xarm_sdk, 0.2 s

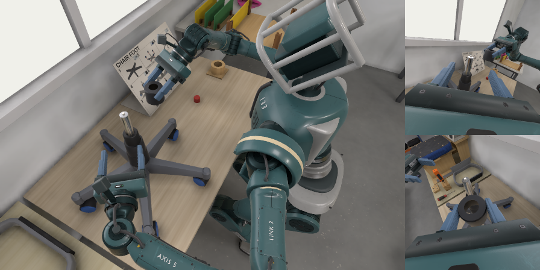R 447 152 418, 34 75 -56, 91 -41 0, 57. L 381 384 419, 62 -79 -3, -79 -62 0, 78. Base. Camera 39 607 955, 28 -54 -79, -89 -46 0
right.set_servo_cartesian([446.6, 152.2, 417.6, -180.0, -55.9, 65.5])
right.set_gripper_position(440)
left.set_servo_cartesian([380.8, 384.0, 419.1, -175.2, -88.2, -56.7])
left.set_gripper_position(600)
base.move(0.0, 0.0, 0.0)

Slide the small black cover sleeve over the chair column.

right.set_servo_cartesian([464.5, 201.1, 441.9, -179.6, -56.6, 61.0])
right.set_gripper_position(367)
left.set_servo_cartesian([380.9, 384.0, 419.1, -175.4, -88.3, -56.5])
